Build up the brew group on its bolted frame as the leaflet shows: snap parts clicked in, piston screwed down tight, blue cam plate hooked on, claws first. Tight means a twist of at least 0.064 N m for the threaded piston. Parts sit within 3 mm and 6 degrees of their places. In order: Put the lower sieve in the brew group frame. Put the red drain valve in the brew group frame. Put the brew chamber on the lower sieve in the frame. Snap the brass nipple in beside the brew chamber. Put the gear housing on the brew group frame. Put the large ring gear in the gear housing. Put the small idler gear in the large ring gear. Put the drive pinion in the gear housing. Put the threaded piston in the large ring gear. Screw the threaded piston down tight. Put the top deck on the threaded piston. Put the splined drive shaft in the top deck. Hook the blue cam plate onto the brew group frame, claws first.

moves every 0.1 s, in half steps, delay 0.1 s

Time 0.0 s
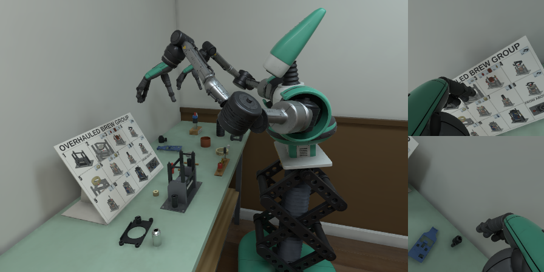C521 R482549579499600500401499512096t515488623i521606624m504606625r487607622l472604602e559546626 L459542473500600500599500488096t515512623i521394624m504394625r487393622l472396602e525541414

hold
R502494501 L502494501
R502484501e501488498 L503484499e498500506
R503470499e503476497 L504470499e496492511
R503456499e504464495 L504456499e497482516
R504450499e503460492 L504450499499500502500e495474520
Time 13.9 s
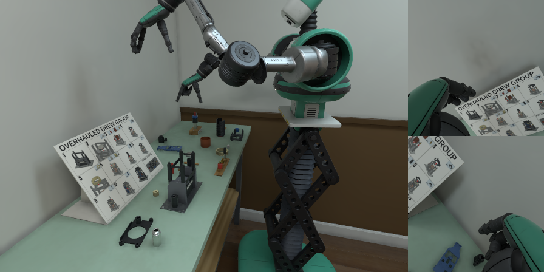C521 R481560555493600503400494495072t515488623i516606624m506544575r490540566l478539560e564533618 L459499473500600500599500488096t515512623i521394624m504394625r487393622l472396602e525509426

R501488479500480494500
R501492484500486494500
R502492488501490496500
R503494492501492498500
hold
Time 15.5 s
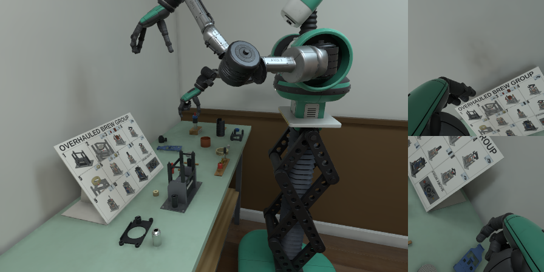C521 R482581550499600504403500477045t515505623i515586621m506544575r490540566l478539560e565540616 L459499473500600500599500488096t515512623i521394624m504394625r487393622l472396602e525509426

R503610499t500503495i500500498e511532487
R502610501t500507498i500495499m500500499r500500499l500500499e509532486
R502608501t497502497i499500499e508534482
R503606499t500500498i500500499e508536477
R500600500500502500500
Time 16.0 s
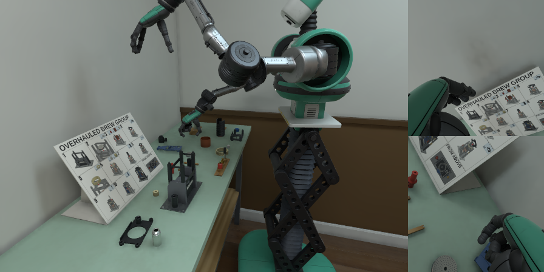C521 R482609549500600504403500477035t515512615i515581615m506544574r490540566l478539560e567549612 L459499473500600500599500488096t515512623i521394624m504394625r487393622l472396602e525510426

R500590500i500501500m500500501r500500501
R502558501
R502522501499500502500
hold
hold
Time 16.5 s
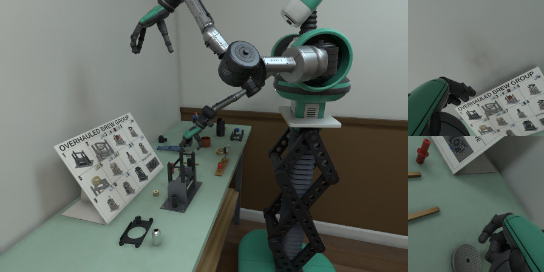C521 R482627549500600504403501477038t515511614i515583615m506544575r490540566l478539559e568555607 L459499473500600500599500488096t515512623i521394624m504394625r487393622l472396602e525509426

hold
hold
R499516497
R497530497
R497540497
R498534499
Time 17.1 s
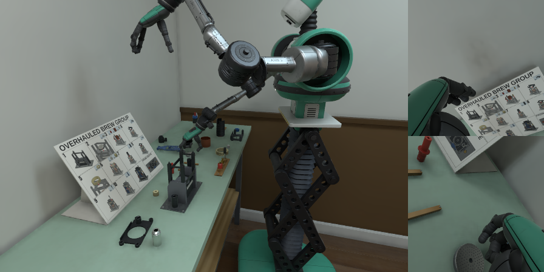C521 R482629549500600503403500477038t515511614i515583615m506544575r490540566l478539559e568556606 L459499473500600500599500488096t515512623i521394624m504394625r487393622l472396602e525509426

R500522500
hold
Rt500505494i501495494
hold
Rt501505495
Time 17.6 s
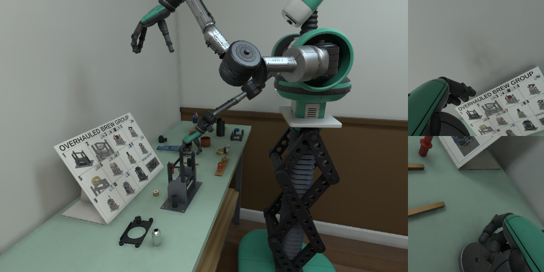C521 R481633549499600503403500477036t515512612i515582613m506544575r490540566l478539559e568557604 L459499473499600500599501488096t515512623i521394624m504394625r487393622l472396602e525509426

Rt501504498i501496498
Rt500501500i500499500
Rt500505499i501496499m500500498r500501498l501501499
Rt500508499i501492499m500500497r500500497l501501497
Rt500510498i501491498
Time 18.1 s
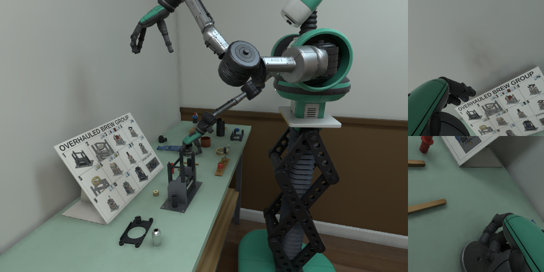C521 R482634549499600503403500477029t516516607i516577608m506544574r490540566l478539559e568558604 L459499473500600500599500488096t515512623i521394624m504394625r487393622l472396602e525509426

Rt501511497i501489496m500500497r500500497
Rm500500497r500500497l501500498
Ri502489496m500500497l501500498
Rm500500497r500500497l500500498
Rm500500497l500500498
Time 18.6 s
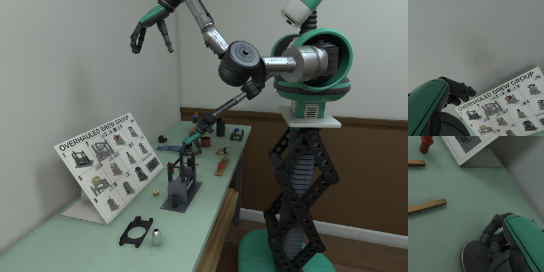C521 R481634549499600503403500477027t517518607i516577608m506544569r490540562l479540555e568558604 L459499473500600500599500488096t515512623i521394624m504394625r487393622l472396602e525509426

R499496497
R498480487500496500500m500500497r500501497l500501498
R495462471500490500500
R490462444500480500500t499510497m500500497l500501498
R483476420500470500500e460490469
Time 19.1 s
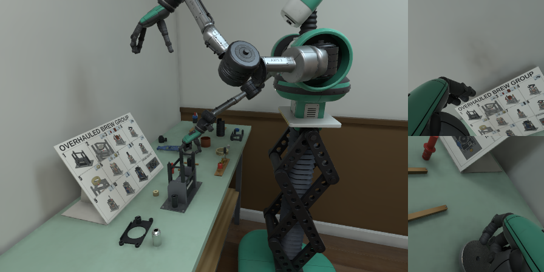C521 R481631547499600503403500475027t517518607i516576608m506544565r490541558l478541553e567557604 L459499473500600500599500488096t515512623i521394624m504394625r487393622l472396602e525509426

R480484406500466500500m500501498r500501499l500501499e452492456
R478486404499466502500e451490451
R481486402499466502500
R482486405499464502500r499501499
R482486405499466502500
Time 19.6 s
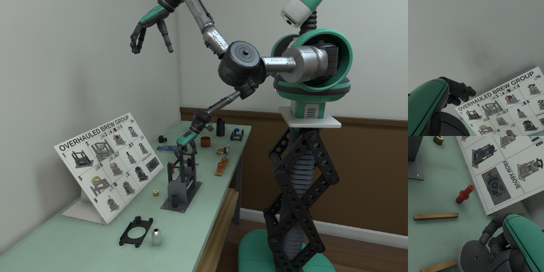C521 R477627527498600503412500452027t516518607i516576608m506545563r490542557l478542551e556555593 L459499473500600500599500488096t515512623i521394624m504394625r487393622l472396602e525509426

R482486411499468502500
R489490441500480500500
R495494477500492500500
hold
R501500503497500501500
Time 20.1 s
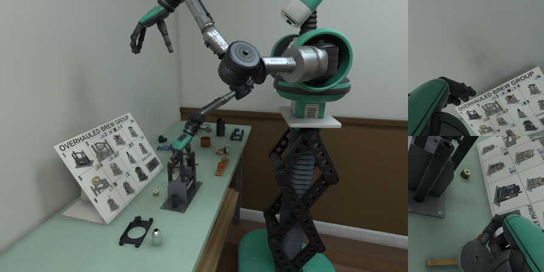C521 R473624507497600503427500432027t516518607i516576607m506545563r490542556l478542551e549552580 L459499473500600500599500488096t515512623i521394624m504394625r487393622l472396602e525509426

R501500503
hold
R506504496501500496500
R518518489505500491500
R526528486506500487500
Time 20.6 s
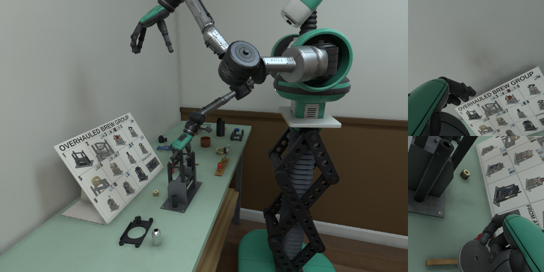C521 R474624507497600502427500432027t516518607i516576607m506545563r490542556l478542551e549553581 L459499473500600500599500488096t515512623i521394624m504394625r487393622l472396602e525509426

R525530490506500489500
R515524493
R508520496
R503516499501500498500
hold
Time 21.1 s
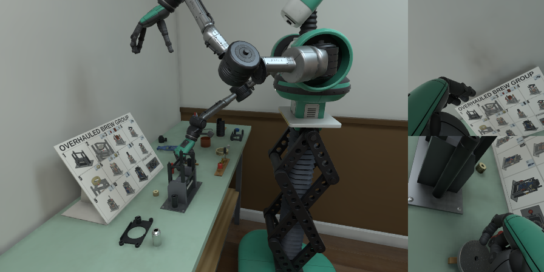C521 R479631505504600506427507432027t516518607i516576607m506545563r490542556l478542551e550554577 L459499473500600500599500488096t515512623i521394624m504394625r487393622l472396602e525509426

hold
hold
Rt500505499i501494499
Rt500501500i500499500
Rt500499500i500501500
Rt499499500i499502500
